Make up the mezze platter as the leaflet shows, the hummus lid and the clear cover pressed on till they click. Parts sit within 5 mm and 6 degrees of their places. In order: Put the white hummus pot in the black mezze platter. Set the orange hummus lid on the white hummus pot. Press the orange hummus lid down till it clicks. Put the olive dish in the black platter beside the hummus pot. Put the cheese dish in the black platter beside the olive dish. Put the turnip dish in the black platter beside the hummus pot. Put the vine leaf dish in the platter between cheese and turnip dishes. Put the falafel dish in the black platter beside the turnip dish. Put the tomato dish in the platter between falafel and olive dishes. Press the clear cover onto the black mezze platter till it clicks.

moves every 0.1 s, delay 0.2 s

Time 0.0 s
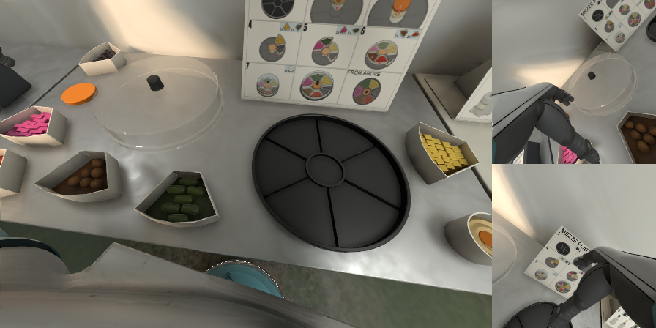C560 R516501324500600500526500596096t515488623i521606624m504606625e566482264 L402533302500600500473500404096t515512623i521394624m504394625e365537239 E516560

hold
R500498500 L500498500
R500494499e499500503 L500494499e500499505
R499488498e498498504 L500489498e499496507
R499482498501500500500e496493502 L500483498501500500500e499490507
R499478498e494489500 L499479499e499484507
R500475499e492486498 L500475500e499480508
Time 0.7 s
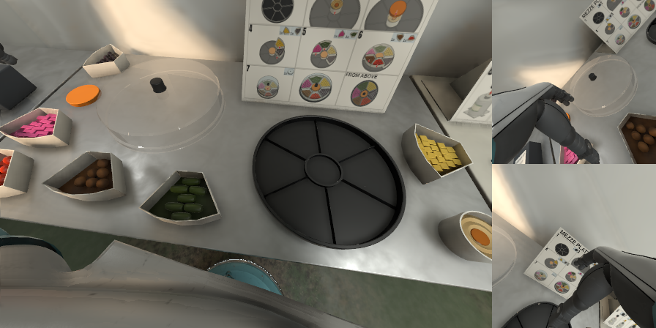C560 R516500326500600501526499596096t515488623i521606624m504606625e566485268 L403533303500600501473501404096t515512623i521394624m504394625e366540245 E516560

R500473499e490484497 L500473500e499477508
R500476499e491484496 L500475499e499478504
R500480500e493485496 L500480500e499480500
R500482501e495486496 L500483500e499482499
R500481500e494484496 L500481500e499481500
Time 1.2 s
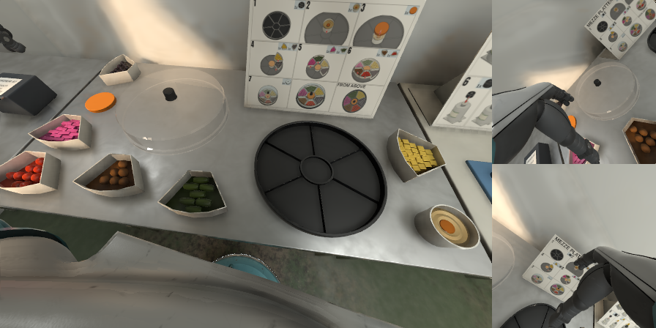C560 R518499331500600501526499596096t515488623i521606624m504606625e563488272 L405532309500600501473501404096t515512623i521394624m504394625e367540253 E516560

R500479500e493483495 L500478500e499479500
R500480500e493484496 L500479500e499479499
R500481500e494484496 L500481500e499480498
R500480500e493483495 L500480500e499479498
R500482500e494484496 L500482500e499480498
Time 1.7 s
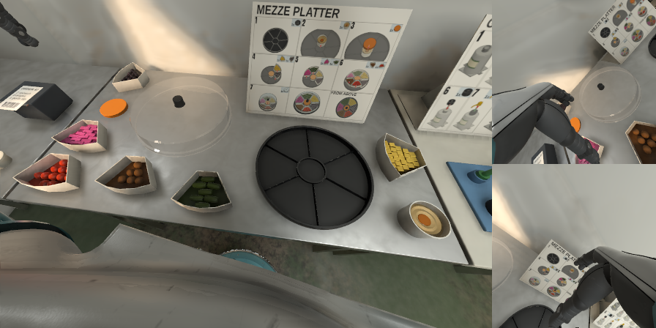C560 R519499337500600501526499596096t515488623i521606624m504606625e561491275 L406532315500600501473501404096t515512623i521394624m504394625e368540259 E516560

R500482501e494484496 L500482501e499480498
R500480501e493483496 L500480501e499479498
R500478501e492481495 L500477500e499476498
R500480500e493481495 L500479500e499477497
R500481501e493483496 L501481501e499479498
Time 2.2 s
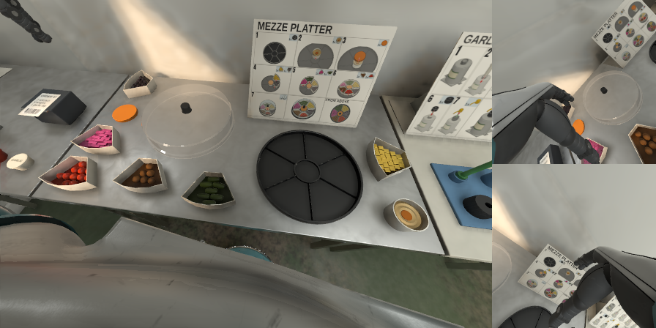C560 R521500342500600501526499596096t515488623i521606624m504606625e559493278 L407533320500600501473501404096t515512623i521394624m504394625e369540263 E516560

R501480501e491483496 L501480501e500478498
R500482501e492484496 L500481501e499480498
R500483501500500500500e492485496 L500483500e500482499
R500484501e492485497 L500483501e500482499
R500486501e494488498 L500485501e500483499
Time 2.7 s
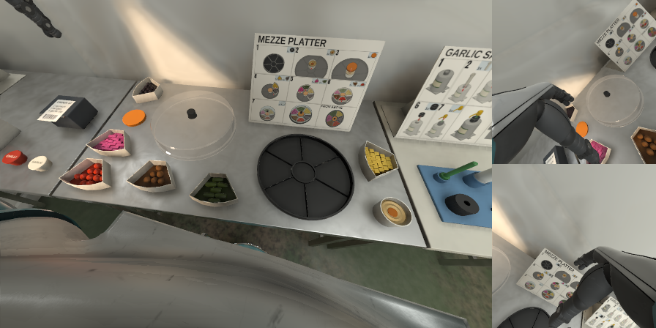C560 R522500347500600500526500596096t515488623i521606624m504606625e556495279 L409533325500600501473501404096t515512623i521394624m504394625e369539267 E516560

R500491501e497492501 L500490501499500500500e500487498
R501496502499500500500e498497502 Le500494500
Re498500501
hold
hold
